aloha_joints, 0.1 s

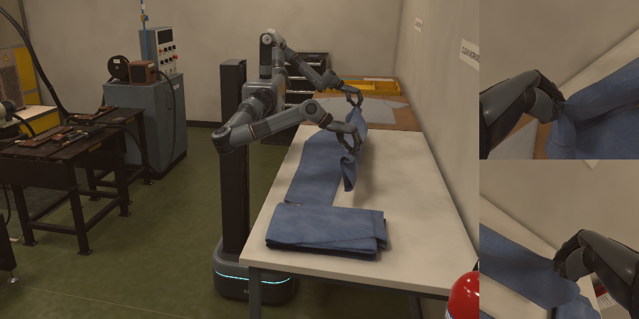R joints -33 66 45 135 65 -59 24, 466 -454 1040, 31 -1 -95, 95 -3 31, 0, tips 17 46 121, 24 58 125, 6 57 124, -13 52 121. L joints 39 133 -66 138 11 -13 104, 496 370 999, 31 0 -95, -95 1 -31, 0, tips 17 -43 121, 24 -57 124, 6 -54 123, -13 -51 121. Torso joints 591. Base. Camera 424 -1953 1590, -24 90 -37, 97 25 -2
[0.679, 2.320, -1.149, 2.401, 0.193, -0.229, 1.812, 0.00, 0.017, -0.043, 0.121, 0.024, -0.057, 0.124, 0.006, -0.054, 0.123, -0.013, -0.051, 0.121, -0.582, 1.158, 0.781, 2.348, 1.127, -1.022, 0.416, 0.00, 0.017, 0.046, 0.121, 0.024, 0.058, 0.125, 0.006, 0.057, 0.124, -0.013, 0.052, 0.121, 0.591, 0.000, 0.000, 0.000]

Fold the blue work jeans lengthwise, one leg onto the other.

[0.681, 2.322, -1.151, 2.402, 0.192, -0.227, 1.812, 0.00, 0.021, -0.069, 0.108, 0.022, -0.037, 0.115, 0.006, -0.046, 0.119, -0.013, -0.051, 0.121, -0.582, 1.156, 0.783, 2.349, 1.128, -1.022, 0.414, 0.00, 0.021, 0.071, 0.107, 0.023, 0.038, 0.116, 0.006, 0.049, 0.120, -0.013, 0.052, 0.121, 0.591, 0.000, 0.000, 0.000]
